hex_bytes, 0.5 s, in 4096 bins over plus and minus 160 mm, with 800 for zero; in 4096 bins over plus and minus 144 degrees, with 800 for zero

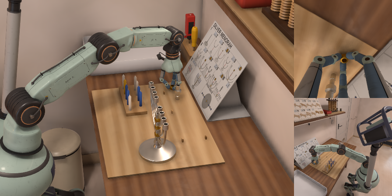R 109 1173 1916, 0 100 0, 99 0 16, 17, tips 0 -13 146, 16 9 146, -15 9 146. Base. Camera 1201, 0 54 84, 100 0 0

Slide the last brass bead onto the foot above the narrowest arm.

68577C4E9800800800FC3800800800800800800800800800800800800
